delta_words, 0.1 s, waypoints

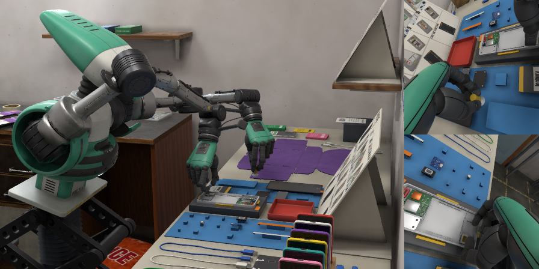R 13 571 1560, 12 99 6, -45 11 -88, 12, tips 17 28 107, 17 66 108, 6 44 74, -10 41 66, -22 40 59. L 151 540 1675, -1 100 0, -30 0 95, 5, tips 16 -36 125, 24 -56 126, 7 -57 125, -10 -42 57, -22 -41 52. Base. Camera 614, 0 25 97, 100 2 0

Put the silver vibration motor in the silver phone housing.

R left 1 near 9 tipaway 1 cw 9 open 1t500501501i500500500m500500500r500500500l500500500 L up 1 near 1 tipaway 0 close 5t501490497i498506497m500505498r500500500l500500499 B501500500
